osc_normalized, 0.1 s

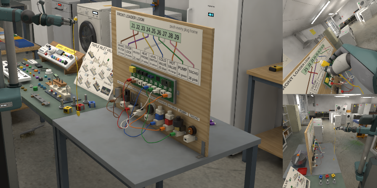R 224 507 611, -27 95 -18, 96 27 -5, 5, tips 15 32 124, 16 60 125, 7 45 63. Base. Camera 2501 180 995, -90 28 -33, 30 96 -1

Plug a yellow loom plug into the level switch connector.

[0.000, 0.000, 0.000, 0.000, 0.000, 0.000, 1.00, 0.000, 0.000, 0.000, 0.000, 0.000, 0.000, 0.000, 0.000, 0.000, 0.000, 0.000, 0.000]
